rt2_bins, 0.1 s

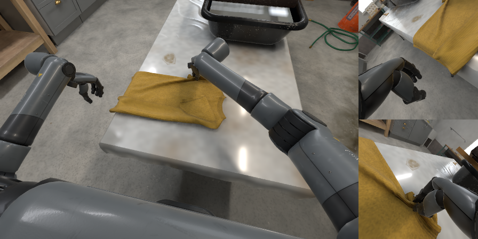R 712 60 743, -1 1 -100, 89 45 0, 0, tips 16 37 124, 24 52 125, 6 52 125, -13 48 121. L 496 471 740, -17 3 -98, -96 22 18, 32, tips 17 -23 123, 26 -71 124, 6 -71 125, -15 -70 121. Base. Head 12 57. Camera 117 15 1277, 53 11 -84, 21 -98 0

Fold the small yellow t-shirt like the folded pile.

0 127 127 129 128 128 126 255 128 128 128 128 128 128 128 128 128 128 128 128 128 128 128 128 128 128 171 128 128 128 128 128 128 128 128 128 128 128 128 128 128 128 128 128
